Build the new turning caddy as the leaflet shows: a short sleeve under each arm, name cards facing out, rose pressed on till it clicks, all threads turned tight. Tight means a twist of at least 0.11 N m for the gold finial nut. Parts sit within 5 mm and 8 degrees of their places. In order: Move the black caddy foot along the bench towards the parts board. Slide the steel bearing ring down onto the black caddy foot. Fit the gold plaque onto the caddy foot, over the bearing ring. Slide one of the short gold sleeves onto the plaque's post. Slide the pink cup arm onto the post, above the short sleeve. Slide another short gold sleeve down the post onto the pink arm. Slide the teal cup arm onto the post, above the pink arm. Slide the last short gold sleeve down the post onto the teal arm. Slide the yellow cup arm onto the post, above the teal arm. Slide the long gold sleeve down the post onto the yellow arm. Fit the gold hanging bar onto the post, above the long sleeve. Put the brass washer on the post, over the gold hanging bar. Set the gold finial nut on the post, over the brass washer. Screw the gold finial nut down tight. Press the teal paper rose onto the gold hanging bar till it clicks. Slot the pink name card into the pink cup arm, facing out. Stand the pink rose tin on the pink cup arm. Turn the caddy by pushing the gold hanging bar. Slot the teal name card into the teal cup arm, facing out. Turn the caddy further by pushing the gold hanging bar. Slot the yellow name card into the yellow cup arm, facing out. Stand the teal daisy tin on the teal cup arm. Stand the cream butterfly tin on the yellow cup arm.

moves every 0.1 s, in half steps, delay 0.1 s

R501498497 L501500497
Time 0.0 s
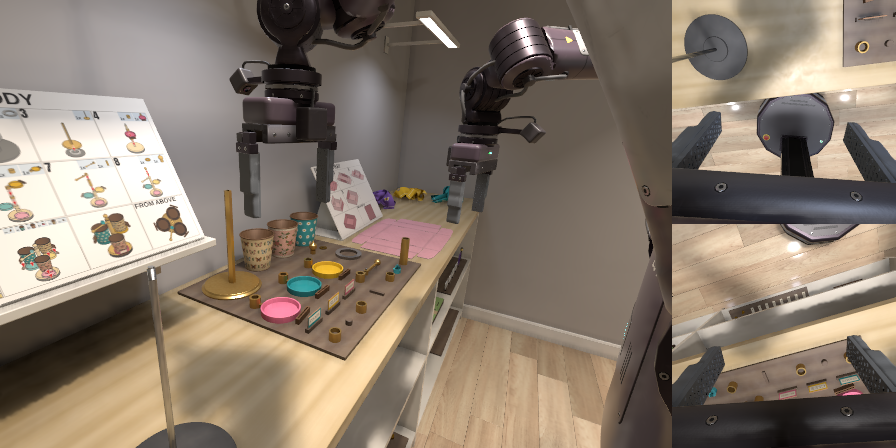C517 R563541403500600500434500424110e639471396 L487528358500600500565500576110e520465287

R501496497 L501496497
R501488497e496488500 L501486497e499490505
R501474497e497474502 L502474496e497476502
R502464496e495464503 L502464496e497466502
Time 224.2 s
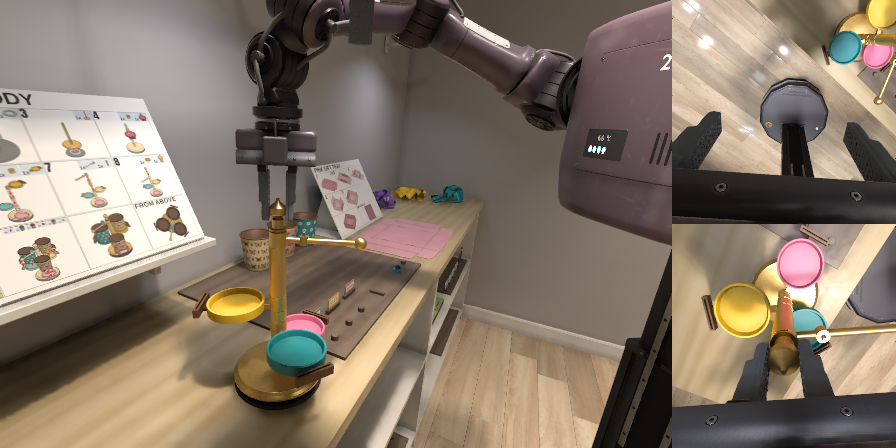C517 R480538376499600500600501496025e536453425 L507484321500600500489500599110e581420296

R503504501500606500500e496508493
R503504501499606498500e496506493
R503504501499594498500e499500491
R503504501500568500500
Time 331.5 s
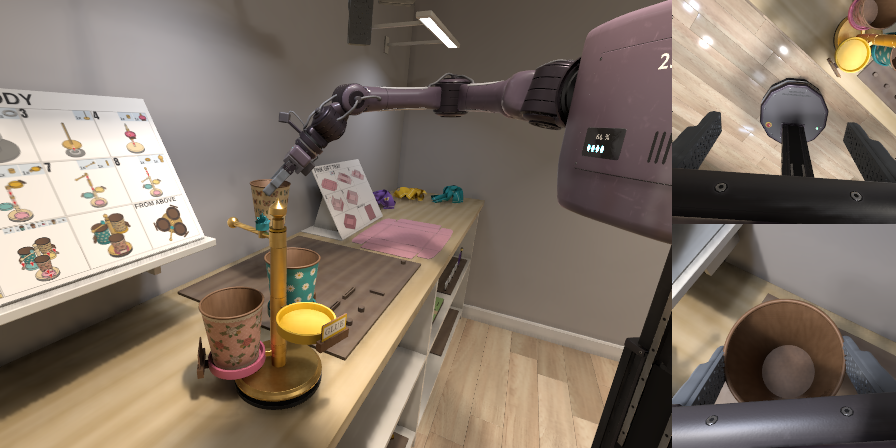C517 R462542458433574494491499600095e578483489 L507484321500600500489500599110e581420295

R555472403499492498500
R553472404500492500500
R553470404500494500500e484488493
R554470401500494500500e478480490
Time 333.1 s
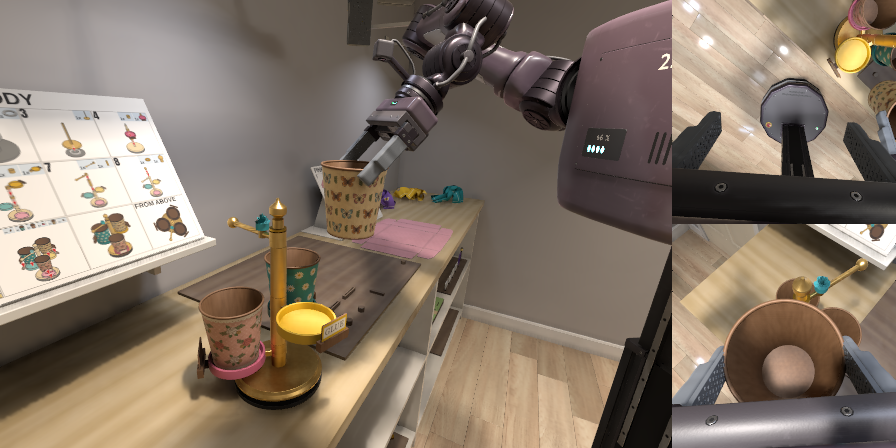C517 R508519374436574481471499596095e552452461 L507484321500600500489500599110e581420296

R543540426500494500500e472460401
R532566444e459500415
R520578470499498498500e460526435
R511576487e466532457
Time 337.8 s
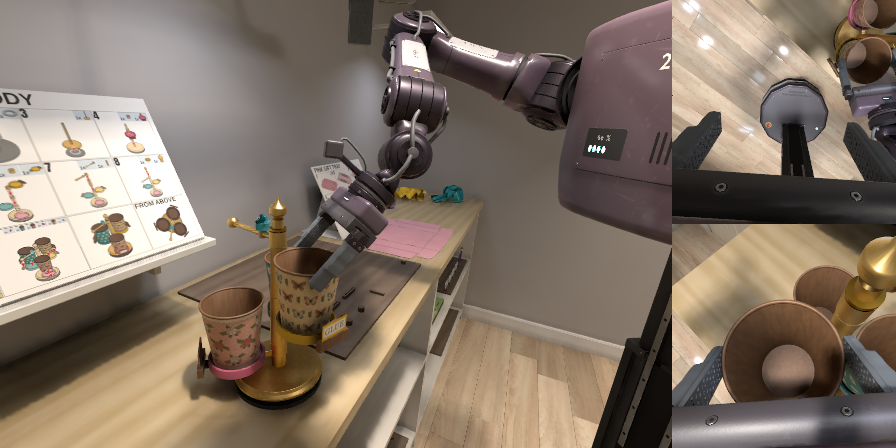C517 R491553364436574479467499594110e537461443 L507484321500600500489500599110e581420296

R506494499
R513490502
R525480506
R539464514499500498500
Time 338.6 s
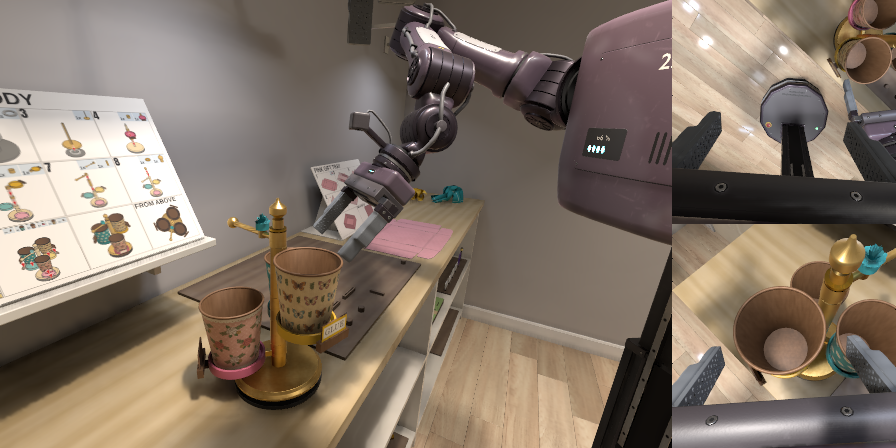C517 R502541370437574478467500594110e544455451 L507484321500600500489500599110e581420296

R524424560e568488576
R510436557
R501450546
R499466531
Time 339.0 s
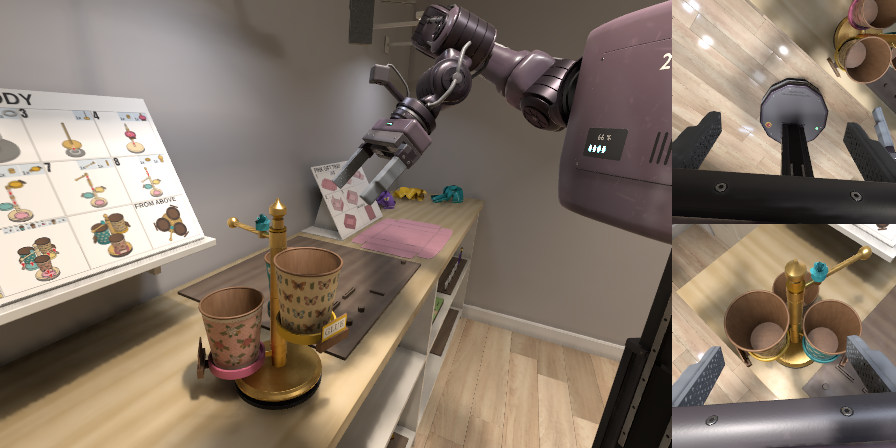C517 R507525382437574478467500594110e558451467 L507484321500600500489500599110e581420296

R500480516
R500490504
R502496499
hold
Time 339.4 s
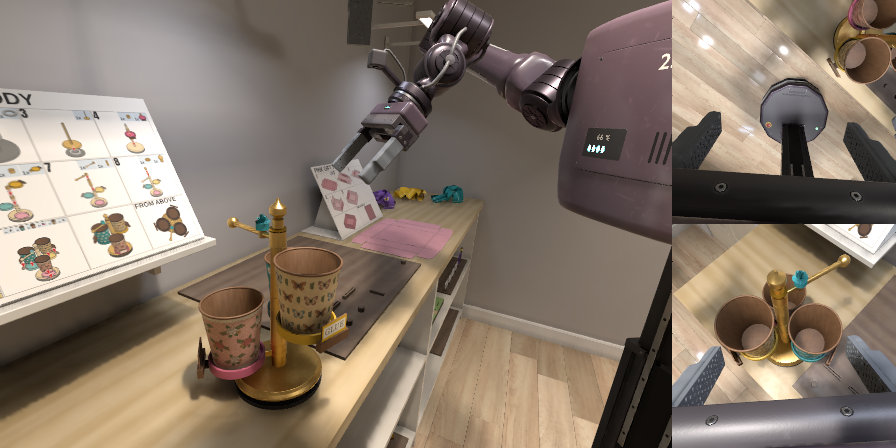C517 R506521387437575478467500594110e564453473 L507484321500600500489500599110e581420296

hold
hold
hold
hold
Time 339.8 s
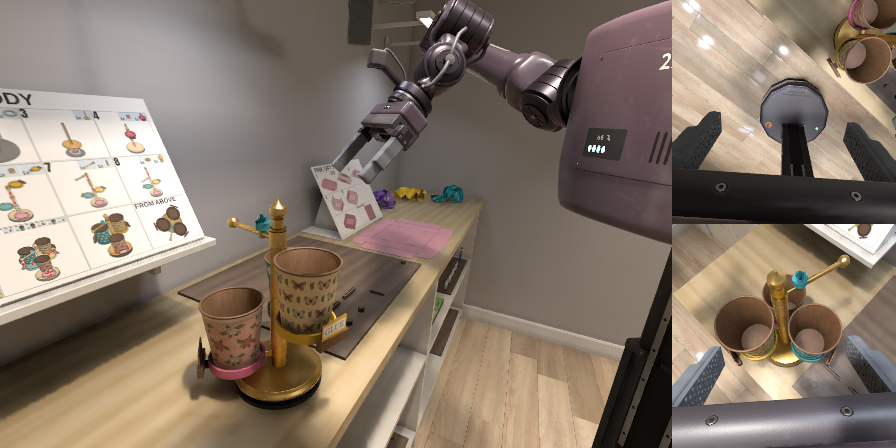C517 R507521387437575478467500594110e564453473 L507484321500600500489500599110e581420296

hold
hold
hold
hold
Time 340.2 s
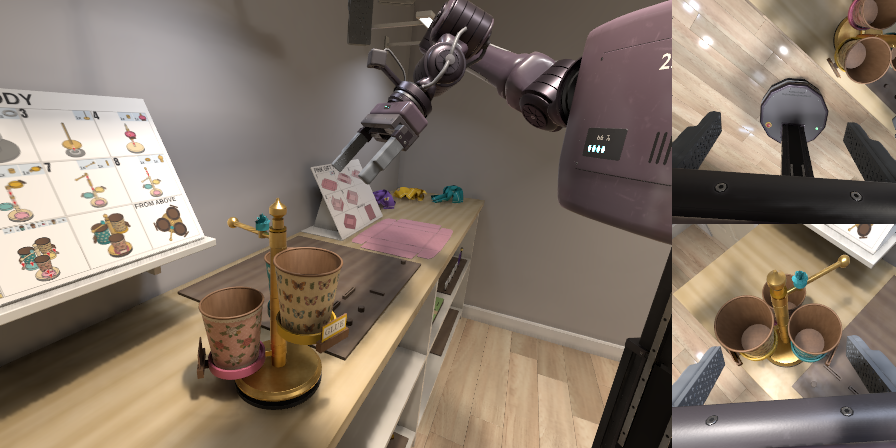C517 R507521387437575478467500594110e564453473 L507484321500600500489500599110e581420296

done
